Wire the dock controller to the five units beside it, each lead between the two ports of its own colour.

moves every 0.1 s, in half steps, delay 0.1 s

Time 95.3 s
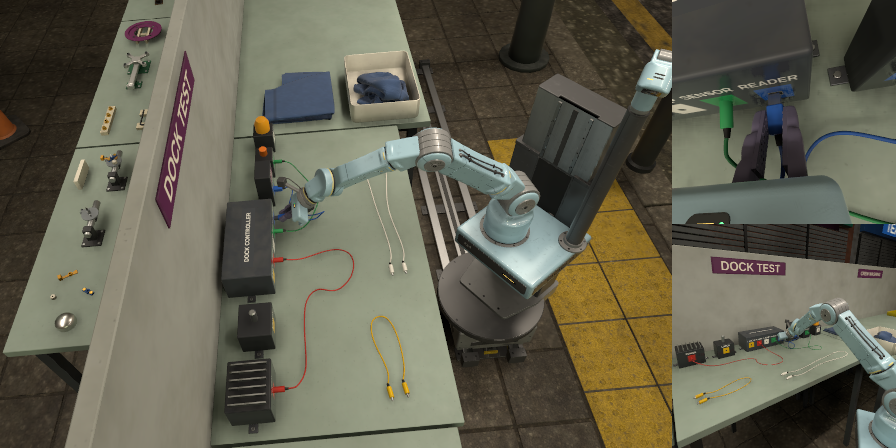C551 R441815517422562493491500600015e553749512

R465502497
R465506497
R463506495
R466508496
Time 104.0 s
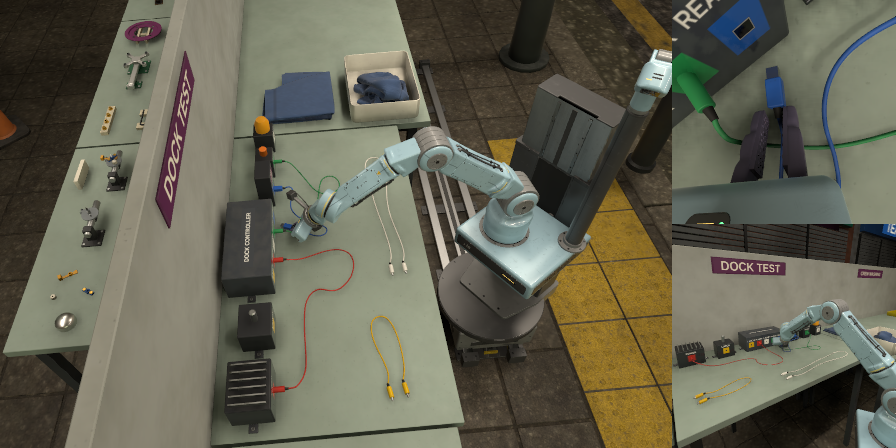C551 R451825513438574525537500593016e553749514

hold
hold
hold
hold
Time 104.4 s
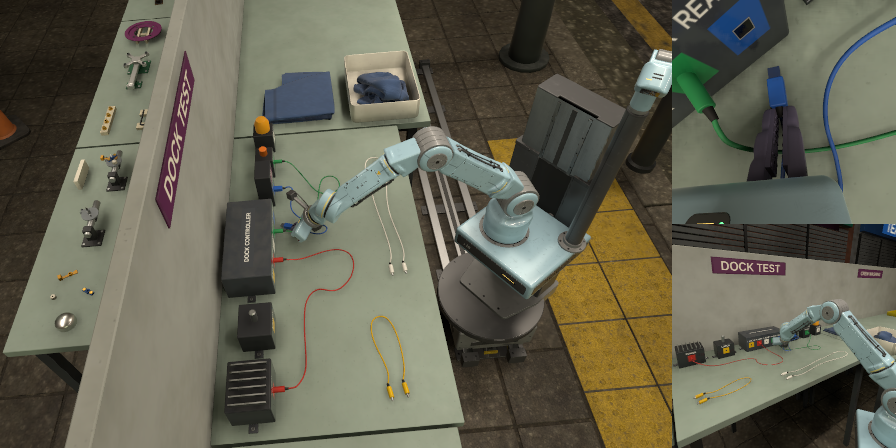C551 R451825513438574525537500593006e553749514

hold
hold
R501482502501496502500
R501462502502490503500
R507448507503480508500
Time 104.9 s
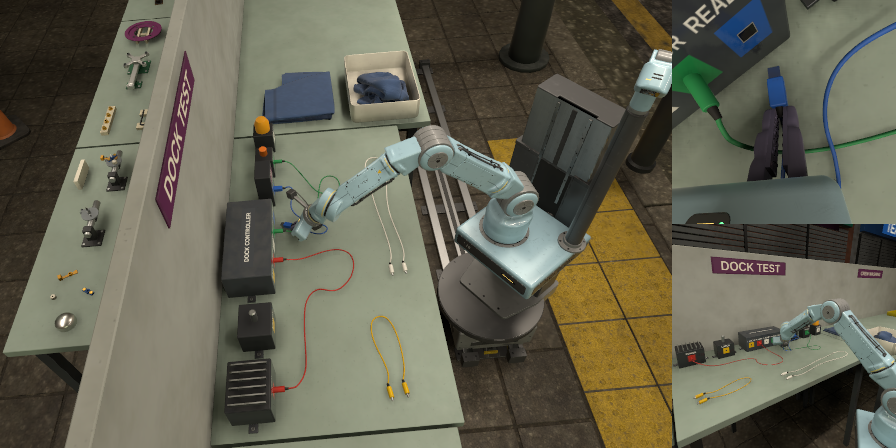C551 R451822513437573524535500594006e554748514

R513452513504472509500
R516466518506466513500
R518484520505462516500
R511500517504464514500
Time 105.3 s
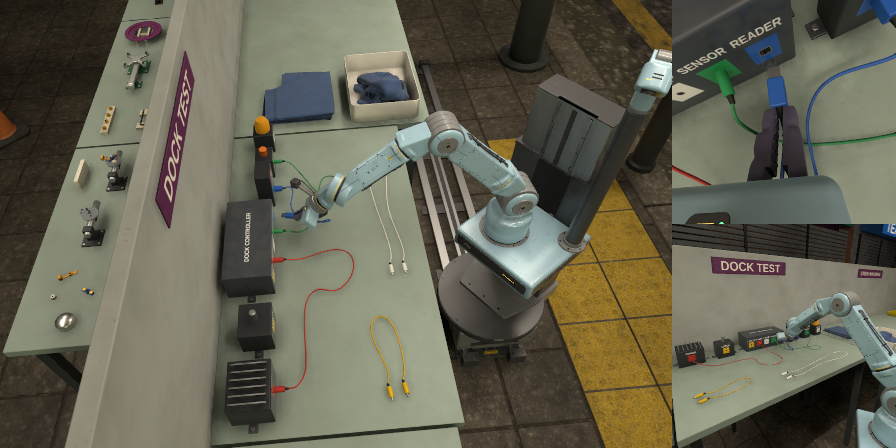C551 R454814515428568514517498598006e561740519

R499508513502470511500
R483514504502480506500
R473512499501490504500
R477508501499496503500
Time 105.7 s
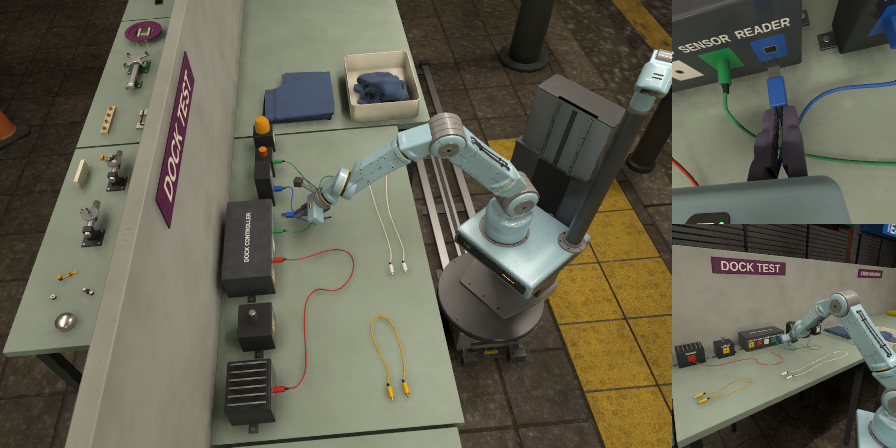C551 R453815518422562498495496600006e562740516

R487504502
R496498501
hold
hold
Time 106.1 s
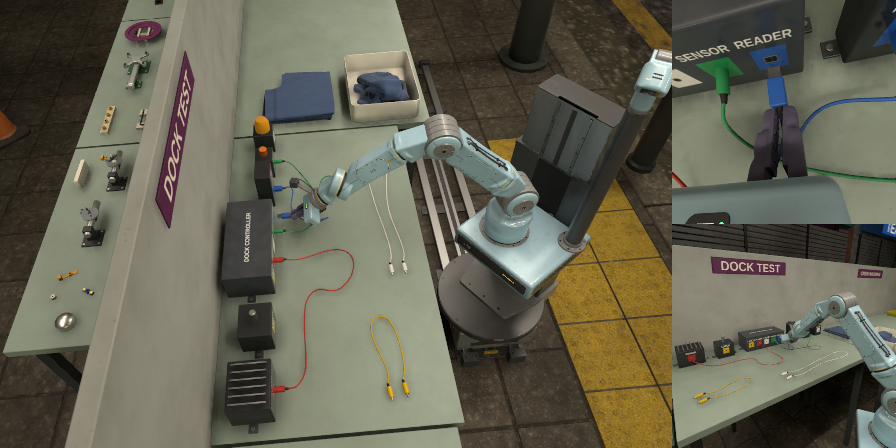C551 R451816518421561497493496600006e559742517

hold
R499500498
R494500499503498501500
R492502498
R489502498503500501500
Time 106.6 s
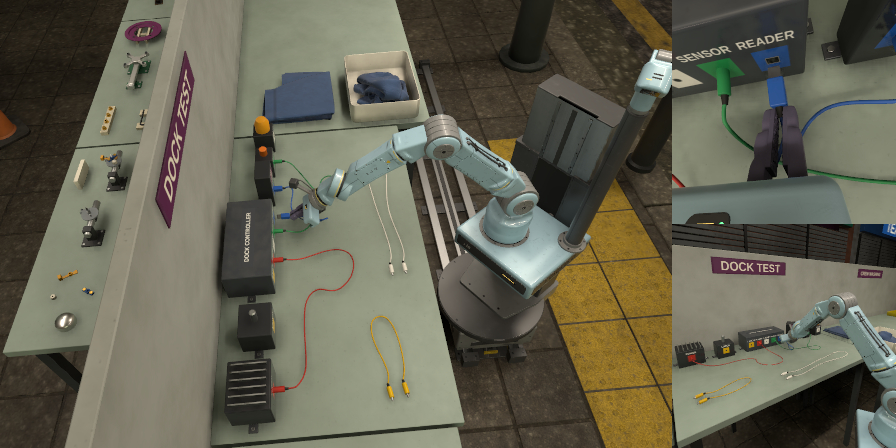C551 R450816517421561497493495600006e559742517

R489500498
R490500499
R489500502
R490500499
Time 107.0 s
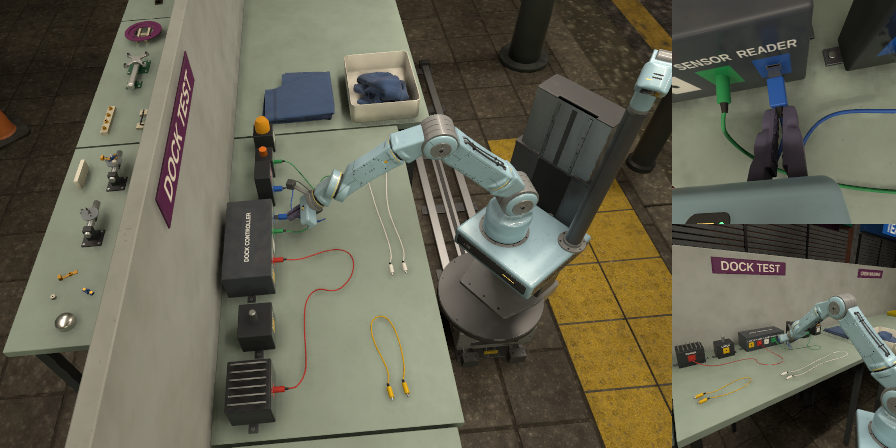C551 R448816517421561498493494600006e558743519

R490500499
R487498499
R484498498
R486500500
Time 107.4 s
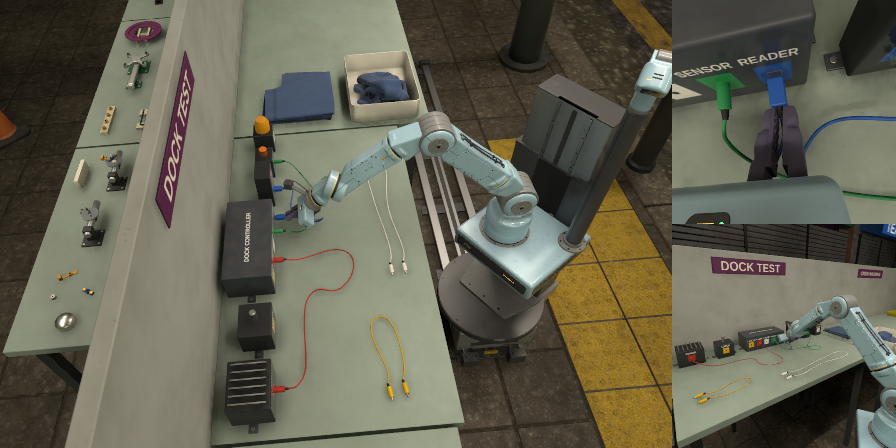C551 R446816517421561498493494600006e556744523

R483500499
R480500499
R477500498
R476500499
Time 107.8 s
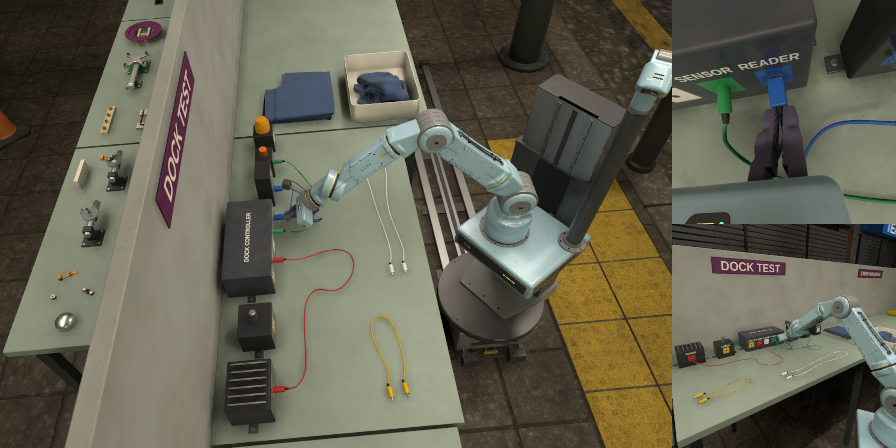C551 R445816517421562498493494600006e555745527

R477500498
R476498499
hold
R477498498
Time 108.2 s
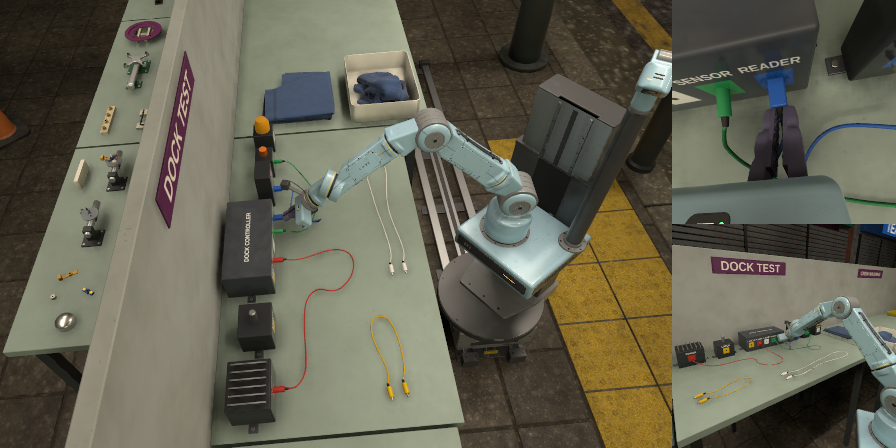C551 R444816517422563498493494600005e554746530

R483498499
R487498499
R491498501
R496498501
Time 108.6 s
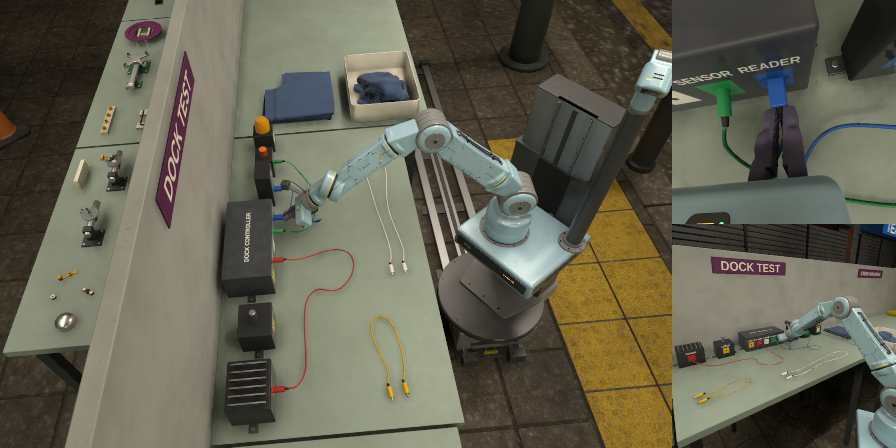C551 R444816517422562498493494600005e554746529

R500498500
R503498501
hold
hold
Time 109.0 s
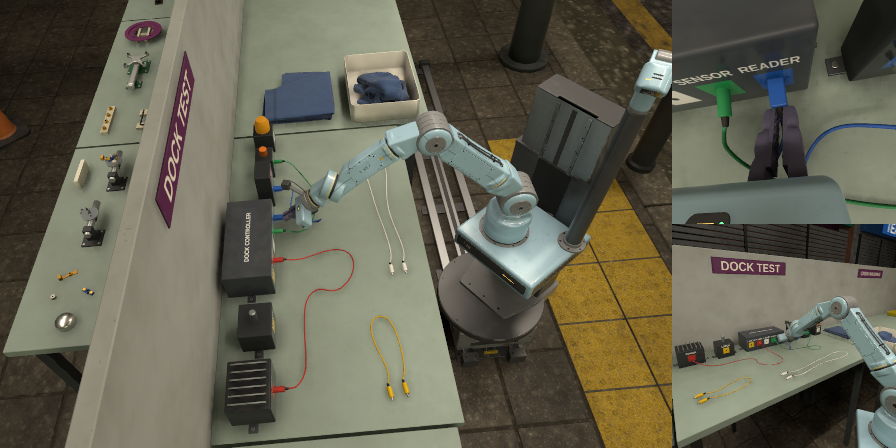C551 R444816517421561498493494600005e555745525

R500500500
hold
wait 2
R500500500500500500519
hold
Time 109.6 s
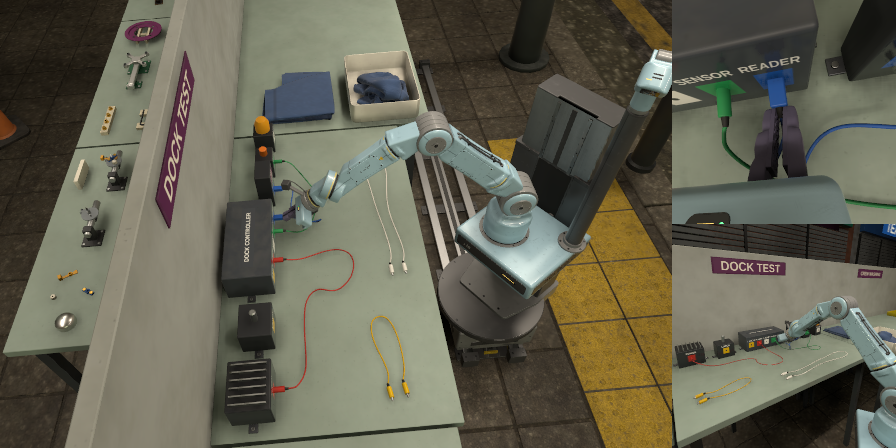C551 R444816517421561498493494600005e555745525

hold
hold
R504496499
R520484501500498500500
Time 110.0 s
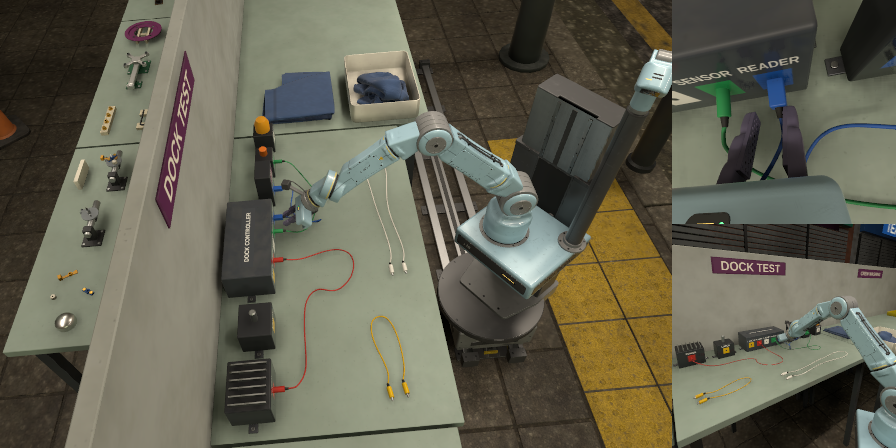C551 R444816517421561498493494600025e555745525

R537470502500494500500
R543460500500488500500
R543456496498480501500
R546456489498476501500e539470577
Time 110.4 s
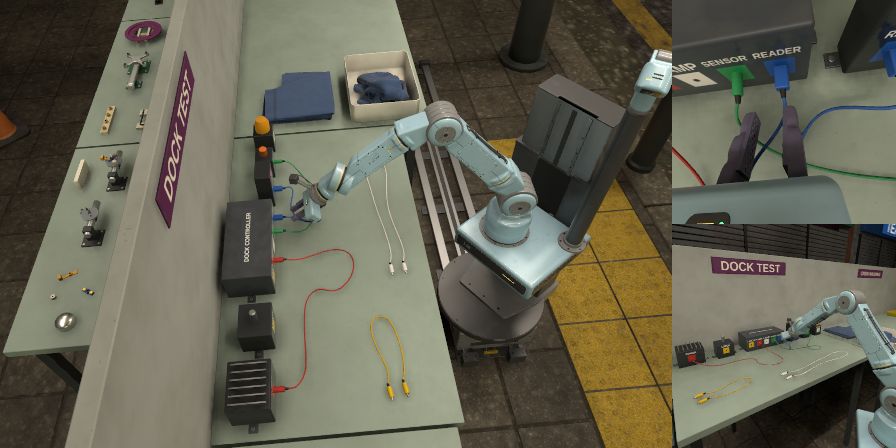C551 R452810517421561493486494599025e561739528

R552464452498468504500
R559474411496458508500
R558486388494456509500e527480482
R553496384494460509500e516486463
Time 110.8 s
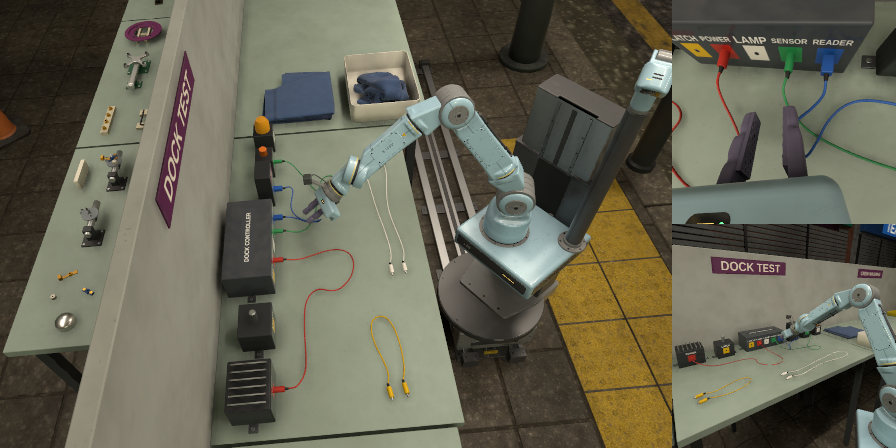C551 R462803507423558474465495594025e569733538

R551504378494462509500e509494458
R550504379491464508500e501500466
R549506382493464507500e495504474
R550506383493464504500
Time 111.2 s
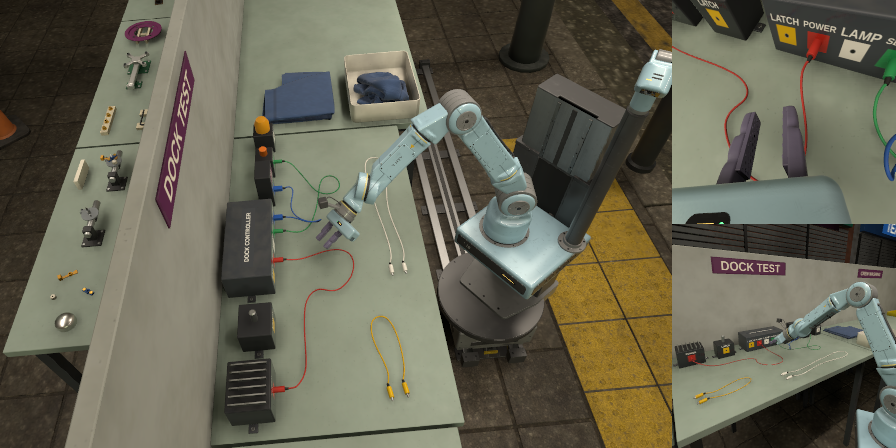C551 R473803481430551450440496580025e572731530

R549506384495464503500
R550506383496464501500
R552508382499464498500
R551506385501464497500
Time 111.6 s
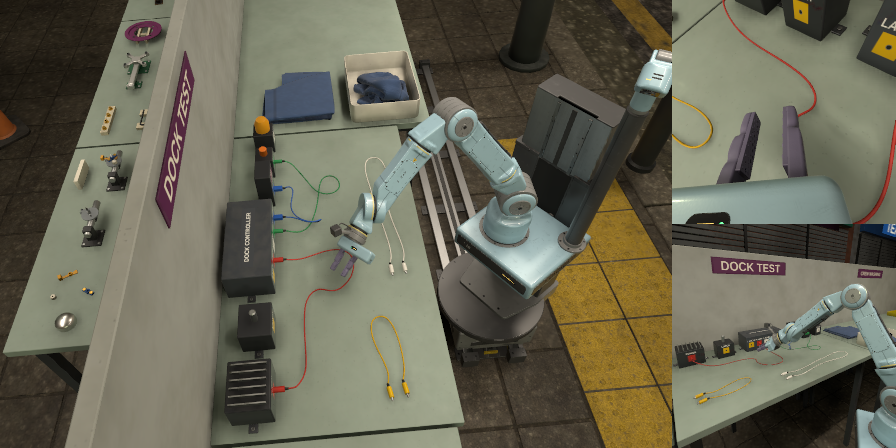C551 R484804455445548431421497561025e568734525

R551506388503464498500
R551508385505464497500
R553508384507464496500
R552512387508464495500
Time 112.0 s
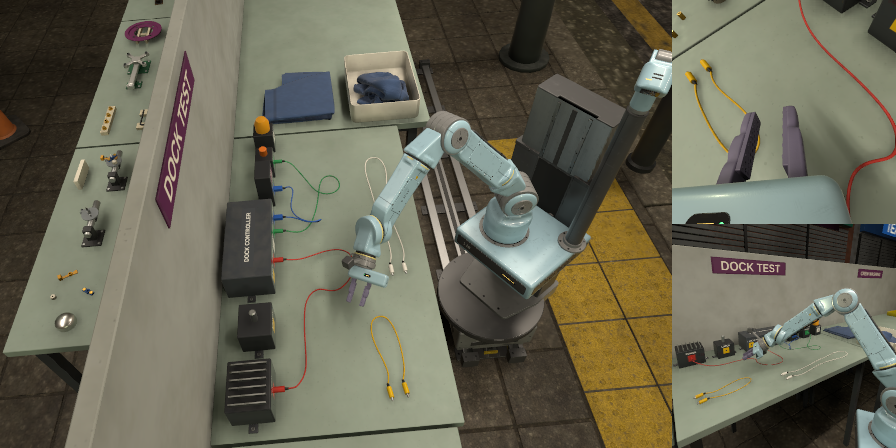C551 R497806427469551420406498534025e563738518

R552514389509464496500
R551518388511460498500
R545522401509462499500
R541524413506462498500
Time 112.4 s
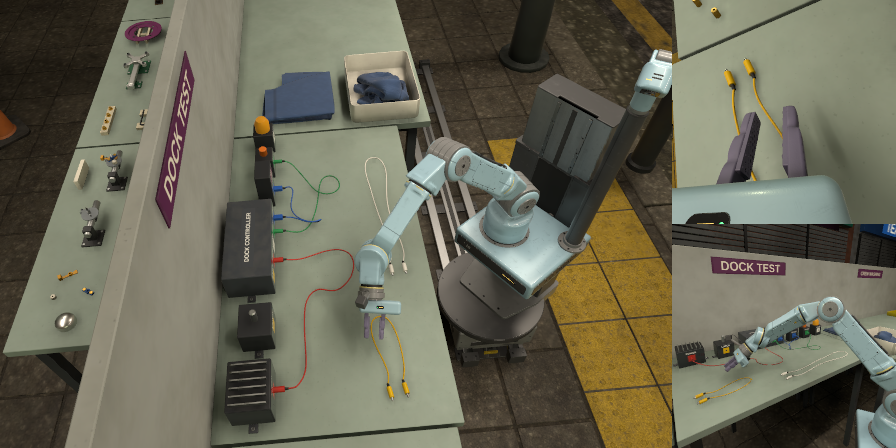C551 R508809403494558419400499507025e562745499

R529526435504468499500
R518524457502474499500
R511518476500482500500
R505512490500492500500
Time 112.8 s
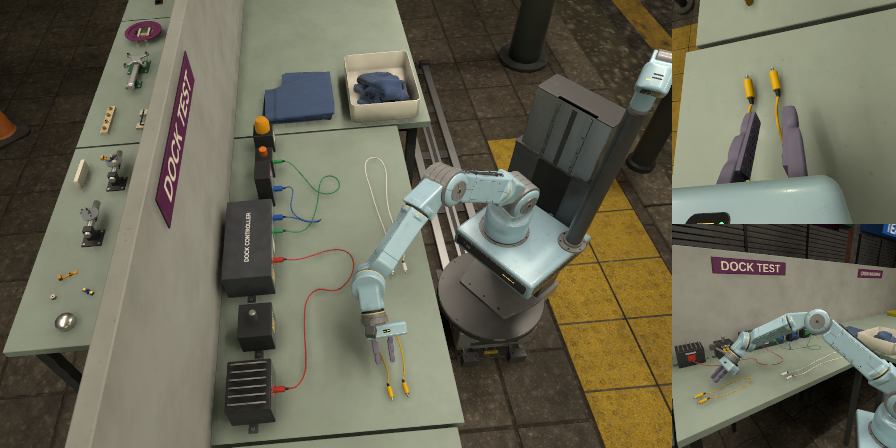C551 R513815390513560421401500484025e559755487

R502502496500496500500
hold
hold
hold
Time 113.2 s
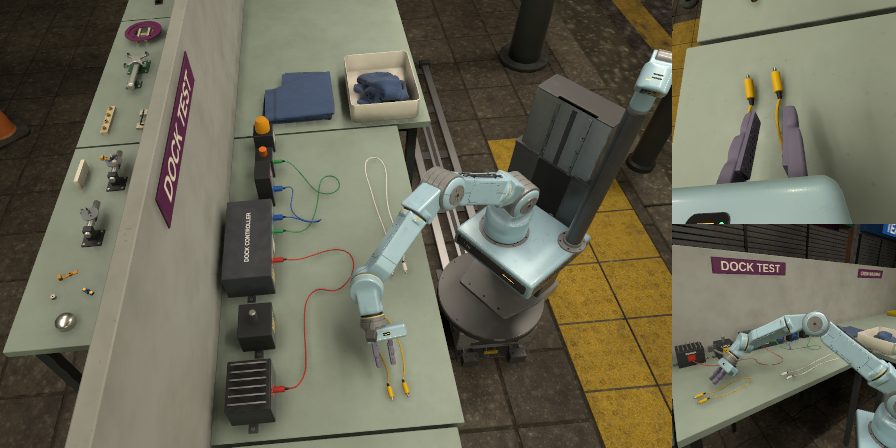C551 R514815389515560422402500481025e558758485

R503512491500498500500
R504524481500494500500
R506534472500492500500
R506536472498492501500
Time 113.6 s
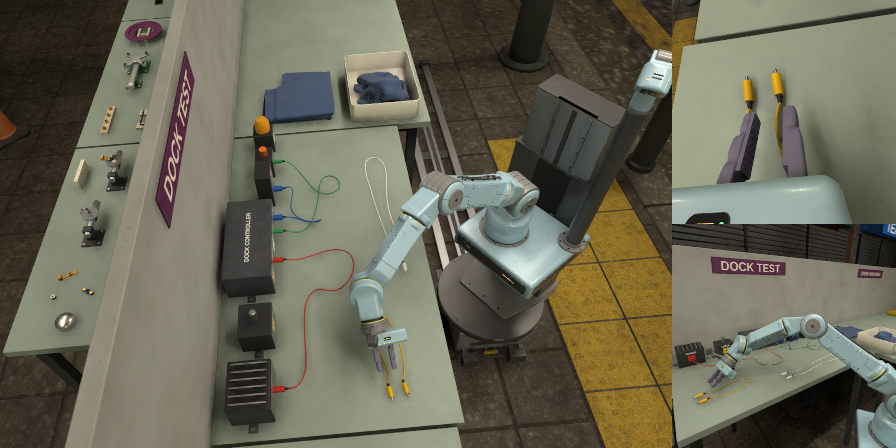C551 R514819386517560422402500479025e557760483

R508532476
R510528482
R508518490
R505510497
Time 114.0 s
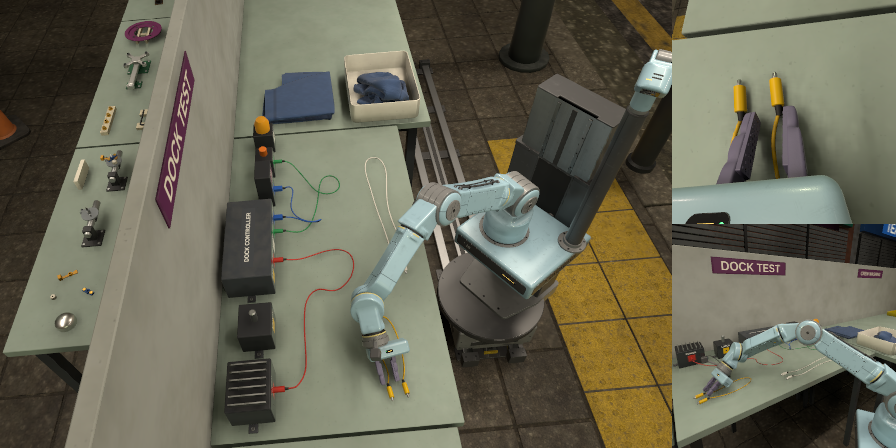C551 R516826382519560422403500476025e556766479

R502504499
hold
R502504499502500499475
hold
hold
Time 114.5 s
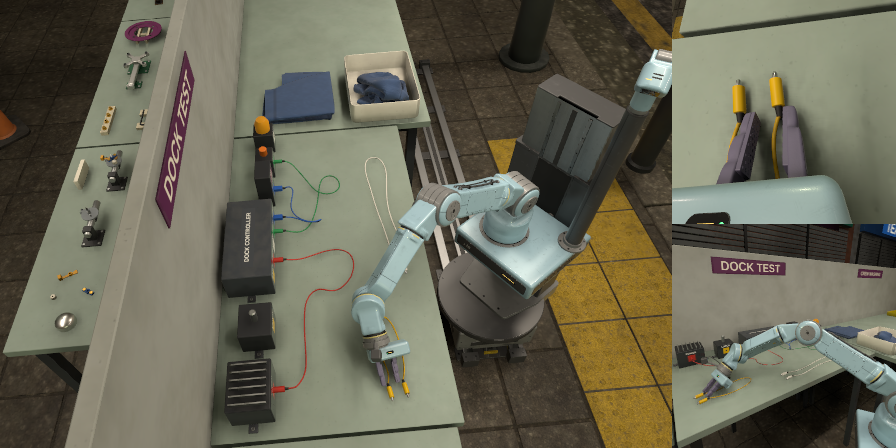C551 R516826382519560422403500476025e556767479

hold
hold
hold
hold
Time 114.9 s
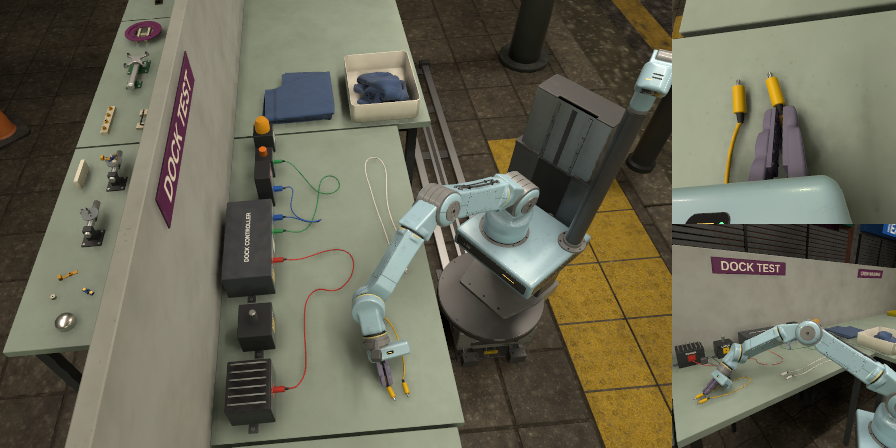C551 R516826381519560422403500476005e556767479

hold
R498482501500508500500
R494458502499520498500
R485436510497532499500
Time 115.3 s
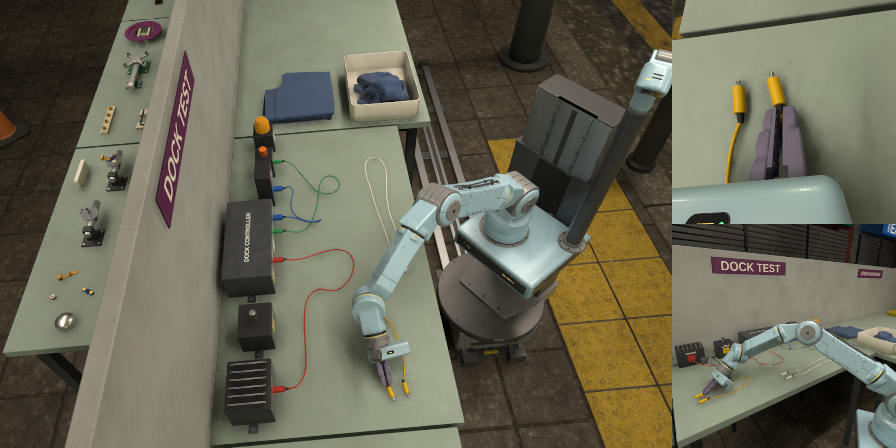C551 R516825381517560422402500478004e556765479

R475432516496542501500
R463440524493548500500
R454454532489552502500
R447472540488552503500
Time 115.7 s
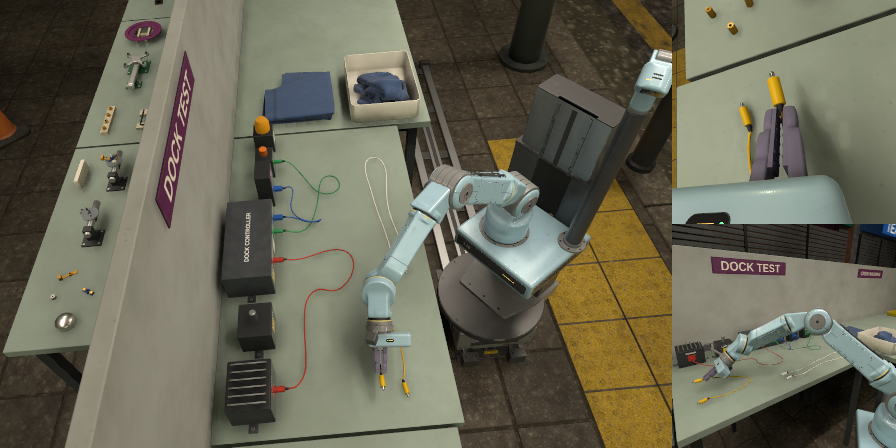C551 R511811385494557418400500508004e563753484

R446482545488550503500e478484558
R453492541492542503500e461502564
R461498532497532502500e451518561
R468496528497530502500
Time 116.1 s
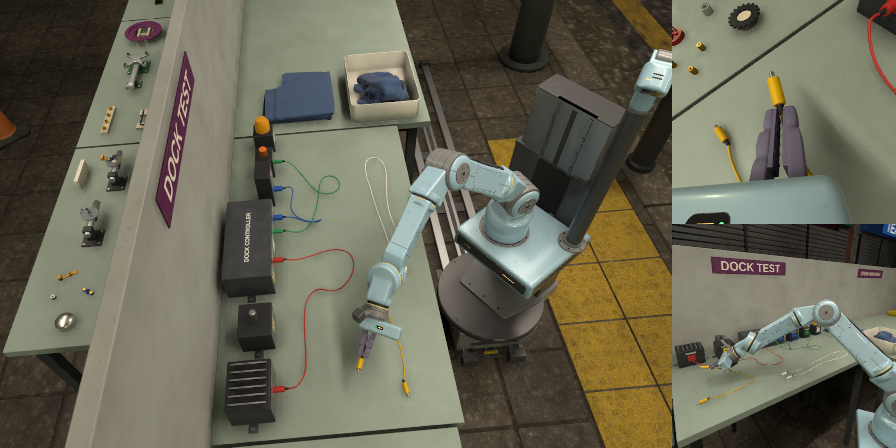C551 R500807393463550421409500542004e560749495

R465494530497530502500
R454494540498538501500
R447500547500548500500
R441502556503554498500
